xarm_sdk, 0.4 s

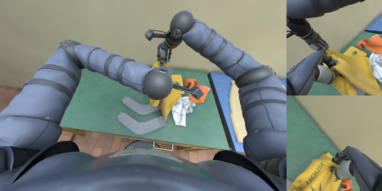R 550 -72 1063, -15 -3 -99, 97 20 -15, 0, tips 16 41 123, 22 56 126, 4 55 125, -13 50 122, -28 51 110. L 403 -76 1062, 21 -6 -98, -94 25 -22, 0, tips 16 -44 121, 21 -60 125, 4 -59 125, -13 -54 121, -28 -56 109. Base. Head 3 58. Camera 119 4 1414, 53 3 -85, 5 -100 0
right.set_servo_cartesian([550.0, -71.6, 1063.1, -171.1, -0.1, 101.9])
right.set_gripper_position(0)
right.move_thumb(16.3, 41.4, 122.9)
right.move_index(21.9, 56.4, 125.8)
right.move_middle(4.0, 55.3, 125.1)
right.move_ring(-12.7, 49.7, 122.1)
right.move_little(-28.0, 51.4, 109.6)
left.set_servo_cartesian([402.6, -75.8, 1062.2, -167.2, 0.1, -105.1])
left.set_gripper_position(2)
left.move_thumb(15.9, -44.1, 121.1)
left.move_index(20.9, -59.6, 125.1)
left.move_middle(4.4, -59.0, 124.6)
left.move_ring(-13.0, -54.3, 121.5)
left.move_little(-27.9, -56.4, 109.4)
base.move(0.0, 0.0, 0.0)
head.move(3.0, 58.1)

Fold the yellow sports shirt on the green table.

right.set_servo_cartesian([550.7, -70.7, 1066.7, -171.1, -0.1, 101.9])
right.move_thumb(17.6, 57.8, 116.1)
right.move_index(20.3, 43.5, 120.8)
right.move_middle(4.4, 50.2, 122.9)
right.move_ring(-12.7, 49.5, 122.0)
right.move_little(-28.0, 51.3, 109.6)
left.set_servo_cartesian([403.2, -75.8, 1065.7, -167.2, 0.1, -105.0])
left.set_gripper_position(0)
left.move_thumb(17.6, -54.7, 116.9)
left.move_index(20.3, -48.5, 121.2)
left.move_middle(4.6, -54.4, 122.6)
left.move_ring(-12.9, -54.8, 121.3)
left.move_little(-27.8, -56.4, 109.4)
head.move(2.8, 58.1)
